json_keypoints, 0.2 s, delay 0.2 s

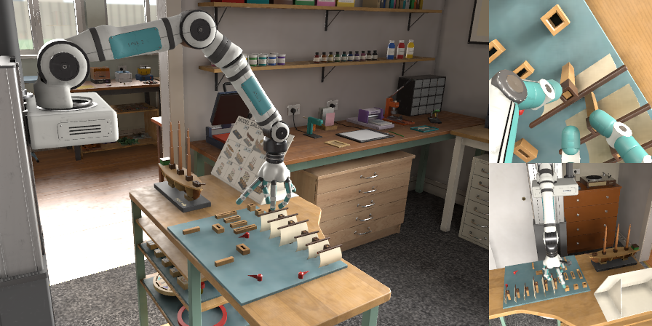R 671 -23 111, 0 0 -100, 8 -100 0, 36, tips 0 -26 147, 112 -37 130, 16 21 147, -15 21 147, -112 -36 130. Base. Camera -27 -1207 703, 42 85 -31, 90 -44 2
{"arm": {"points": [671.1, -22.7, 230.5, 668.4, 5.1, 110.4, 673.1, -51.1, 110.6], "thumb": [0.0, -26.1, 146.5], "index": [112.3, -36.5, 129.6], "middle": [15.6, 21.3, 146.6], "ring": [-15.1, 21.2, 146.6], "little": [-112.3, -36.4, 129.5]}, "base": [0.0, 0.0, 0.000]}

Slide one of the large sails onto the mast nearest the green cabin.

{"arm": {"points": [672.6, -21.9, 230.4, 670.2, 5.8, 110.3, 674.9, -50.5, 110.5], "thumb": [0.0, -25.3, 146.6], "index": [111.6, -36.3, 129.8], "middle": [16.1, 21.6, 146.7], "ring": [-14.9, 21.5, 146.8], "little": [-111.7, -36.2, 129.7]}}
